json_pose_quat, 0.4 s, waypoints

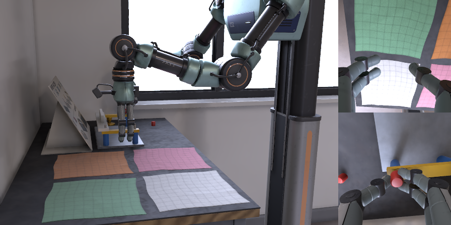R 477 -542 99, 4 -1 -100, 100 -1 4, 7, tips 0 -12 144, 12 13 146, -12 12 146. L 566 236 177, 1 0 -100, 5 -100 0, 45, tips 0 32 145, 12 -31 147, -12 -30 146. Base. Camera 656 1197 426, -22 -96 -19, -98 22 1
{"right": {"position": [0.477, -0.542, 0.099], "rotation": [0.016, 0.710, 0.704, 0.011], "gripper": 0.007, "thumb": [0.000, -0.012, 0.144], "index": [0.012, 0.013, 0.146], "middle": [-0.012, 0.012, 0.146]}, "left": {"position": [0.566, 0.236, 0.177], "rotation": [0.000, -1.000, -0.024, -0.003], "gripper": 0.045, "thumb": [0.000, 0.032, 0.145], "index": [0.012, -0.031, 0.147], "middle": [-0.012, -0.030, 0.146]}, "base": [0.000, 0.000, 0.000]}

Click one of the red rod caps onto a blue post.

{"right": {"position": [0.477, -0.542, 0.102], "gripper": 0.000, "thumb": [0.000, 0.017, 0.127], "index": [0.012, -0.010, 0.135], "middle": [-0.012, -0.011, 0.135]}, "left": {"index": [0.012, -0.031, 0.146]}}
